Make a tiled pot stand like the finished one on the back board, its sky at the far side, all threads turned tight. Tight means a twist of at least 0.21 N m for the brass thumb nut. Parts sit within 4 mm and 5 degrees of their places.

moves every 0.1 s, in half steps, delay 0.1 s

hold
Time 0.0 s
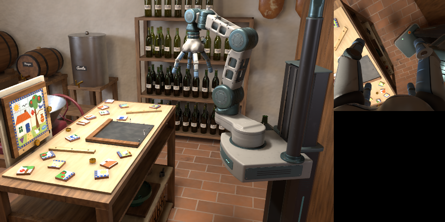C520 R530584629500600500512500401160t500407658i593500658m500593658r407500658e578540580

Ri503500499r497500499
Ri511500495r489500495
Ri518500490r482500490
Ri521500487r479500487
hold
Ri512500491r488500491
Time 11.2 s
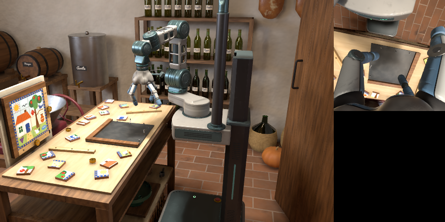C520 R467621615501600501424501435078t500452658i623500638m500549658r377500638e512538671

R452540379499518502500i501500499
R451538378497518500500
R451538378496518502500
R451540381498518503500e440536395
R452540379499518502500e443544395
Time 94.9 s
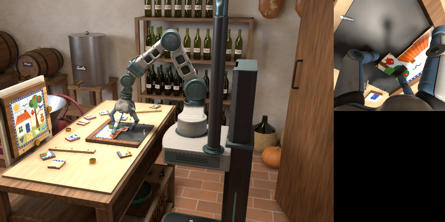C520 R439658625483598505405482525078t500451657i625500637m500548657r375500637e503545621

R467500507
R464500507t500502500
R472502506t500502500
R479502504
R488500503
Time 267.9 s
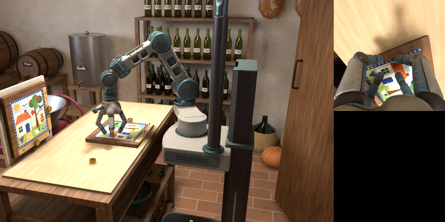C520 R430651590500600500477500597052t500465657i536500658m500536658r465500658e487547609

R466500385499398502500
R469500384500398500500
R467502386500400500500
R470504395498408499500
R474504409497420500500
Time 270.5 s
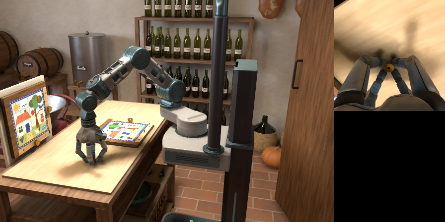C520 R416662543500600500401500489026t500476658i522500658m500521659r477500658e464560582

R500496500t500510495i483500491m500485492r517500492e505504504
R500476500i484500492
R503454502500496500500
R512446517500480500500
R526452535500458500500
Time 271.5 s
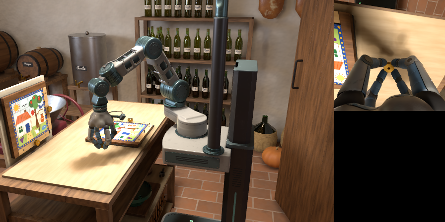C520 R428650558500600500427500432023t500478657i521500657m500519657r479500657e479550595

R566498584500398500500i478499488r523499488
R564498583500400500500
R564500583503400500500
R563500582503398500500
R563500582501398498500
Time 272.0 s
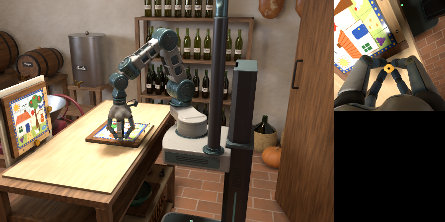C520 R445650580499600499511499401023t500478657i520500657m500520657r479500657e497543609

R563500585501400498500
R563500582501400498500
R558500575503408500500
R551500568503420500500e560494511
R539500551501438498500e543496503
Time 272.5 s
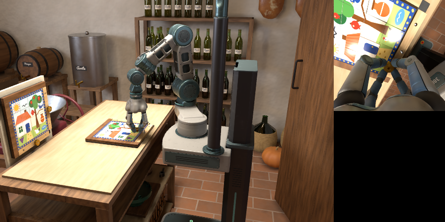C520 R462651602500600500585500447023t500478657i520500657m500520657r479500657e515539619

R530500533501456498500
R512502517500478500500
R501500506500494500500
hold
hold
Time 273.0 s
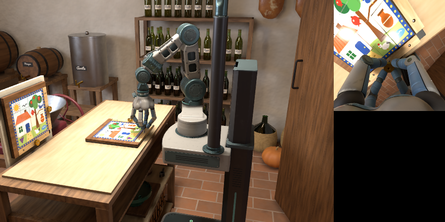C520 R468651610500600500598500479023t500478657i520500657m500520657r479500657e522539620

R500500500i478499488m500479488r523499487
Ri478499488r523499487
Ri478499488r523499487
R502502501i478499488r523499487
R502506501i478499488r523499487
R502512501i478499488r523499488
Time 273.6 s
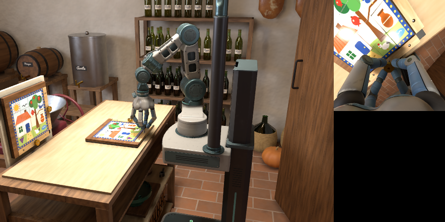C520 R468651610500600500598500478023t500478657i520500657m500519657r479500657e522539620

R500516500i478499488r523499488
R500520500i478499488r523499488
R500518500i478498488r523498488e491506493
R500512500i478498488r523498487
R500506500i478498488r523498487
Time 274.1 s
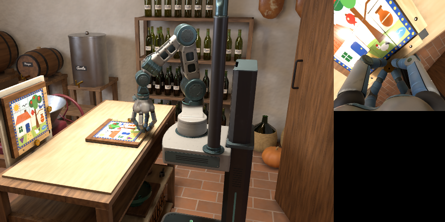C520 R469655610501600500598499479023t500478657i520500657m500520657r479500657e519539619

Ri478498488r523498487
Ri478498488r523498487
Ri478498488r523498488
Ri478498488r523498488
R497500500500514500500i478498488m499479488r523498488
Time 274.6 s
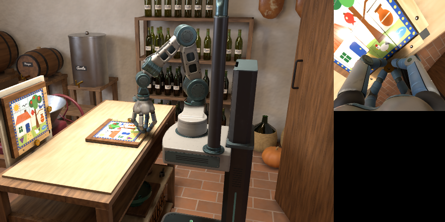C520 R469656610500600500598500478023t500478657i521500657m500520657r479500657e519540618

R497500500500538500500i478498488m499479488r523498488
R497500500500568500500i478498488m499479488r523498488
R499500502500596500500i478498488m499479488r523498488
R499500502500612500500i478498488r523498488
R499500502502616501500i478498488m499479488r523498488
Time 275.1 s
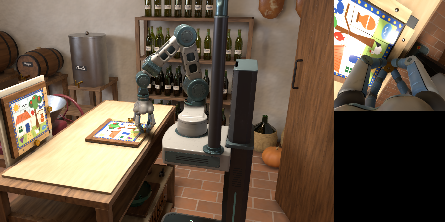C520 R469656610500600500584500446023t500478657i521500657m500520657r479500657e519540618

R499500502500616500500i478498488m499479488r523498488e506506492
R499500502500618500500i478498488m499479488r523498488
R499500502500618500500i478498488m499479488r523498488
R499500502500616500500i478498488m499479488r523498487
R500500503500618500500i478498488m499479488r523498487
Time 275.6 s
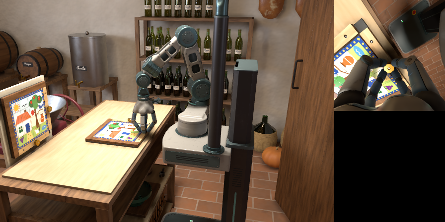C520 R468656610500600500494500400023t500478657i520500657m500520657r479500657e520541617

R500500503500618500500i478498488r523498488e505508494
R500500503500618500500i478498488m499479488r523498488
R502500501500618500500i478498488r523498488
R502500501498616499500i478498488r523498488
R502500501498616499500i478498488r523498488
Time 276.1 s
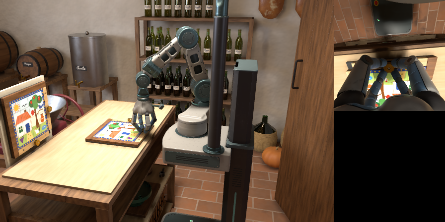C520 R468656610500600501406500467023t500478657i521500657m500520657r479500657e521542616

R502500501500616500500i478498488r523498488
R502500501500616500500i478498488r523498488e500498503
R503500500499616502500i478498488r523498488
R503500500500616500500i478498488r523498488
R503500500500616500500i478498488m499479489r523498488
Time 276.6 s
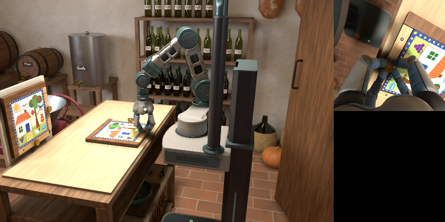C520 R468656610500600500425500567023t500478657i521500657m500520657r479500657e521542615

R503502500500616500500i478498488r523498488
R501500498499616502500i478498488r523498488e496496505
R501500498500614500500i478498488r523498488
R501502498498614499500i478498488m499478488r523498488
R501500498500616500500i478498488r523498488
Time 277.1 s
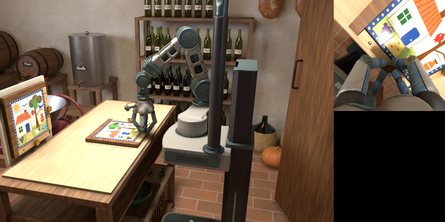C520 R468656610500600500522500598023t500478657i521500657m500520657r479500657e521542616

R500500500500602500500i478498488m499479488r523498488
R498500499500576500500i478498488r523498488
R498500499500548500500i478498488r523498488
Ri478498488r523498488
Ri478498488r523498488
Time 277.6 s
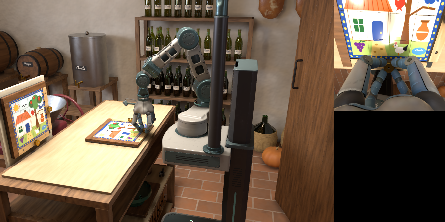C520 R469656610500600500585500552023t500478657i521500657m500520657r479500657e521543615

Ri478498488r523498488
Ri478498488r523498488
Rt500507497i488499495m500489495r512499495
R498502499502496501500t500499500i501500500m500499500r500500501
R498502499500482500500t500498500i502500500m500502500r498500500
R500502500500462500500t500496500i504500500m500504500r496500500
R500502500500434500500t500494500i506500499m500507499r493500499
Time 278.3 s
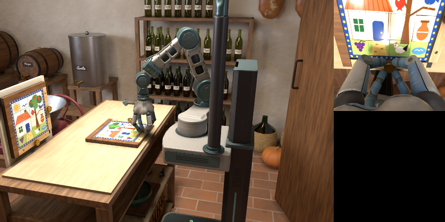C520 R468656610500600500582500558027t500476657i523500658m500522658r477500658e521543615

R500500500500406500500i506500499m500507499
R500498500500388500500t500498501i504500500m500505500
R500498500500382500500r499500500
R500500500500382500500
R500500500500384500500
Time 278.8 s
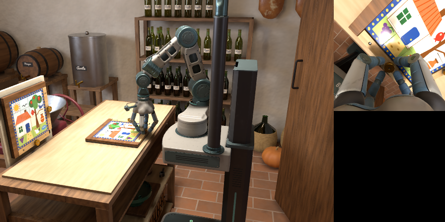C520 R468656610500600500503500600039t500471658i529500657m500529657r471500657e520541617

R500500500500384500500
R500500500500384500500
R498500499500382500500
R500498500501382498500
R500498500501384498500
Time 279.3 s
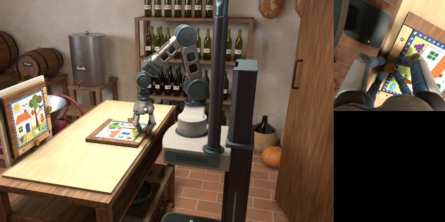C520 R468656610500600500413500550039t500471658i529500657m500529657r471500657e519540618

R500500500500384500500e501502498
R500500500500384500500
R502500501500384500500
R499500502500382500500
R498500499502382501500e502502497
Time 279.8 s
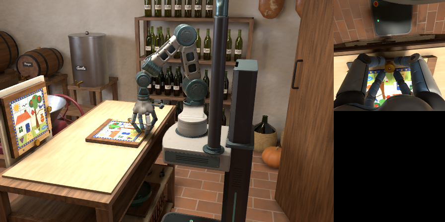C520 R468656610500600499415500448039t500471658i529500657m500529657r471500657e519540619

R501498498502384501500
R503498500500384500500
R497500500500384500500e500502500
R500500500500384500500
R503498500502382501500e504502495
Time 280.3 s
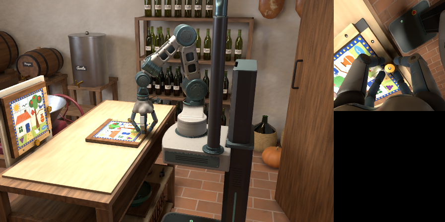C520 R468656610500600499495499400039t500471658i529500657m500529657r471500657e519540619

R498500499502382501500
R500500500500384500500
R499500502500384500500e503502500
R499500502500398500500
R503498500502422501500
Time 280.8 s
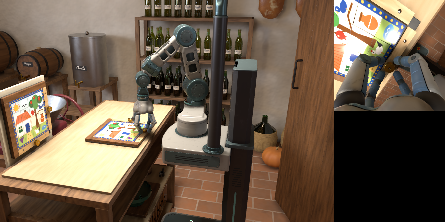C520 R468656610500600500586500449039t500471658i529500657m500529657r471500657e519540618

R498500499502452501500
R500500500500480500500
hold
R500500500
hold
Rt500506500i495500500m500496500r505500500
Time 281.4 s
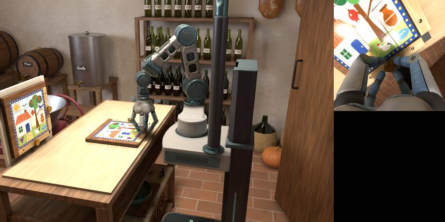C520 R468656610500600500599500486039t500471658i529500657m500529657r471500657e519540618

R500500500500504500500
Rt500506499i495500500m500496500r505500500
R500500500500506500500t500506499i495500500m500496500r505500500
R500500500500516500500t500501500i495500500m500496500r505500500
R500500500500534500500i498500500m500496500r501500500
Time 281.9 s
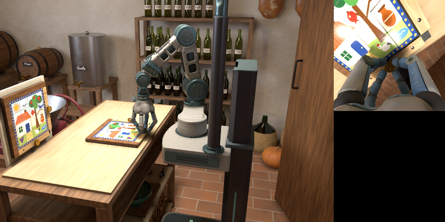C520 R468656610500600500598500481027t500478658i523500658m500524657r477500658e519540618

R502500501500562500500t500504498i496500498m500497499r504500498
R502500501500592500500t500510496i487500494m500489495r513500494
R500500500500608500500t500515493i480500489m500481490r521500489e505506494
R500500500500614500500t500516492i478500488m500479488r524500487
R501500498500616500500m500479489r523500488
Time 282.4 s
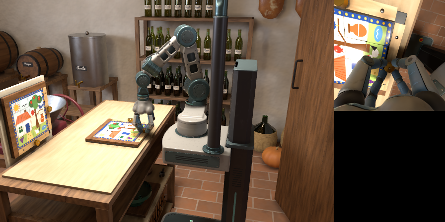C520 R468656610500600500560500420024t500479657i521500657m500522657r479500657e519540618

R500498500500616500500
R500498500500616500500m500480490r522500488
R500498500500616500500e506506492
R500498500498616499500
R500498500499616502500
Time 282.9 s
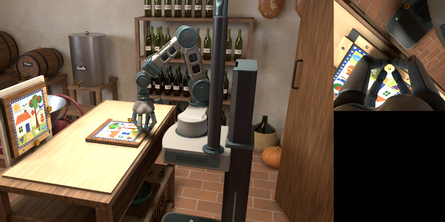C520 R468656610500600501469501405023t500480657i521500657m500522657r479500657e520541617

R500500500500614500500
R500498500500614500500
R500498500500616500500
R500498500499616502500
R499500502499616502500
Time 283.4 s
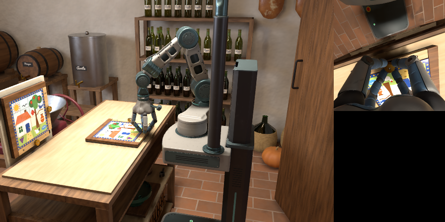C520 R469656610500600500400500491023t500480657i521500657m500522657r479500657e521542616

R499500502500616500500
R499498502500616500500e498498503
R499498502500616500500
R499500502500616500500
R500498500500616500500
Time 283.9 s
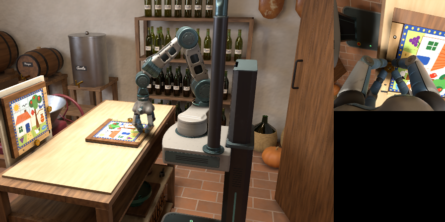C520 R468656610500600500444500583023t500480657i521500657m500522657r479500657e521542615

R500498503499616502500e500498503
R500500503499616502500
R502500501500616500500
R502498501500616500500
R502500501500602500500
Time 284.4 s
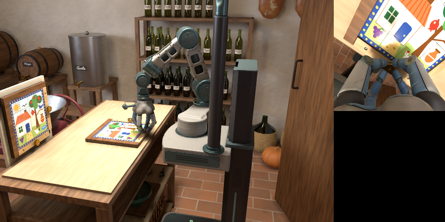C520 R468656610500600500546500589023t500480657i521500657m500522657r479500657e521542615

R502500501500576500500
R502498501501546498500
R502498501501520498500
hold
hold
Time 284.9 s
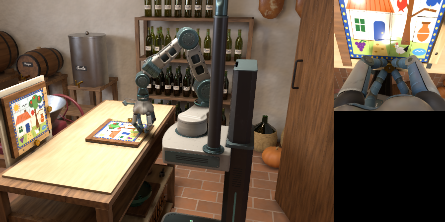C520 R468656610500600500583500556023t500480657i521500657m500522657r479500657e522543614

R502500501500498500500t500511495i484499492m500485492r517499492
R502500501500492500500t500504499i494500498m500495498r506500498
R502498501500472500500t500499500i501500500m500501500r499500500
R502500501500450500500t500497500i503500500m500503500r497500500
R502500501500422500500t500495499i505500499m500505499r495500499
R500500500500398500500t500494499i506500499m500506500r494500499
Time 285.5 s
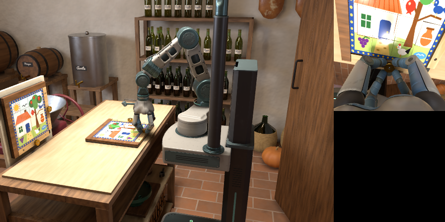C520 R468656610500600500570500571028t500477658i523500657m500524657r476500658e522542615

R498500499500388500500t500495500i504500500m500504501
R500500500500386500500r498500501
R500500500500386500500t500499501i501500501
R500500500500386500500
R500500500500388500500
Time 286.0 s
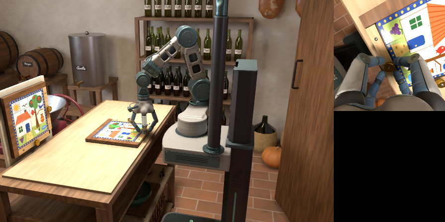C520 R468656610500600500479500598040t500470657i529500657m500529658r471500658e520541617

R500500500500388500500
R500500500500386500500
R500500500501386498500
R498500499503388500500e501500498
R500500500500388500500
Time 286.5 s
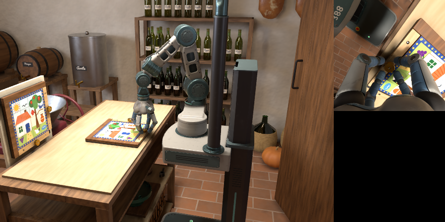C520 R468656610500600500405500530040t500470658i529500658m500529658r471500658e519540618

R503500500500388500500
R500500500500386500500e501500498
R498500499500386500500
R501498498500388500500
R497500500500388500500e501502498
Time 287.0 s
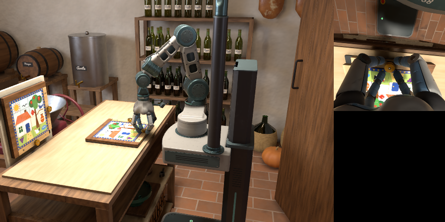C520 R469656610500600500426500433040t500470658i529500658m500529658r471500658e519540618

R499500502502386501500
R503500500502386501500
R500500500500388500500
R499500502500388500500e502502497
R500500500500386500500
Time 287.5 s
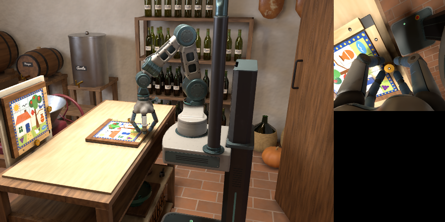C520 R468656610500600500520500402040t500470658i529500658m500529658r471500658e518540619

R501500498502386501500
R497500500502392501500
R500500500500414500500
R503500500500438500500
R500500500500468500500
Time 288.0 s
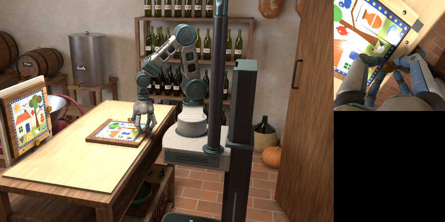C520 R468656610500600500592500461040t500470658i529500658m500529658r471500658e518539619

R499498502500490500500
R500498500
hold
Rt500506500i495500500m500495500r506500500
R500500500500502500500
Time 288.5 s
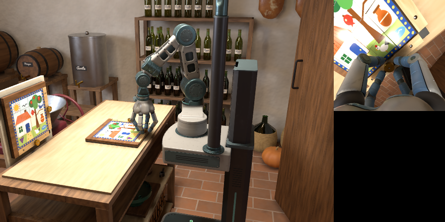C520 R468656610500600500597500475039t500471658i529500658m500529658r471500658e518539619

R500500500500504500500t500506500i495500500m500495500r506500500
R500500500500506500500t500506500i495500500m500495500r506500500
R500500500500510500500t500504500i495500500m500495500r501500500
R500500500500524500500t500501499i498500500m500499500r501500499
R500502500500546500500t500507496i491500496m500491496r511500495
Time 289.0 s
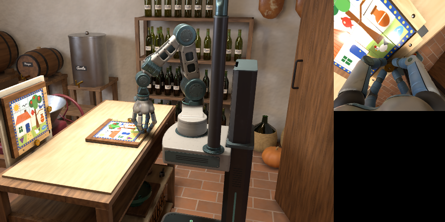C520 R468656610500600500595500469026t500478659i523500658m500523658r477500659e518539619

R500502500500576500500t500512494i485500492m500484492r519500491e504506495
R500500500500602500500t500514494i482500490m500481490r521500490
R500500500500614500500t500514493i480500489m500479489r522500489
R500500500500616500500t500515493i479500489m500478488r524500488
R500498500500616500500
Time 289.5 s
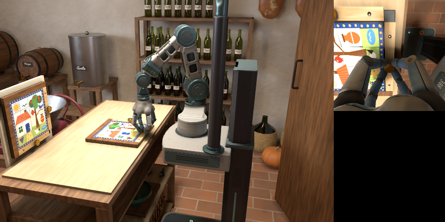C520 R468656610500600500542500409023t500480657i521500657m500521657r479500657e519540618

R500500500500616500500
R500500500498616499500i479500488r523500487e506506492
R500498500498616499500
R500498500500616500500
R500500500500614500500
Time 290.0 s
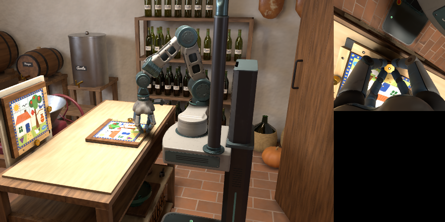C520 R468656610500600500441500420023t500480657i521500657m500521657r479500658e520541617

R500500500500614500500
R500500500500616500500
R500500500500616500500e508506493
R500498500499616502500
R500498500499616502500
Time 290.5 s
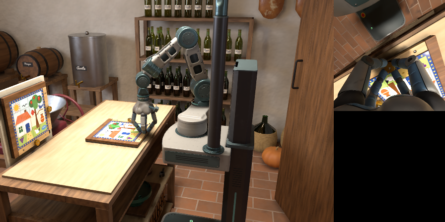C520 R468656610500600501401500513023t500480657i521500657m500521657r479500657e521542616

R500500500498616499500
R500500500500616500500e495498504
R500500500500614500500
R499500502499614502500
R500498500499616502500
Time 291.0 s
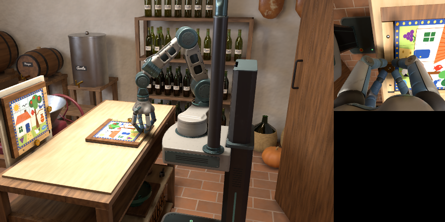C520 R468656610501600500453500588023t500479657i521500657m500521657r479500657e521542615

R500500500500616500500
R499500502500616500500e498496503
R502500501502616501500
R502500501500612500500
R502498501500590500500
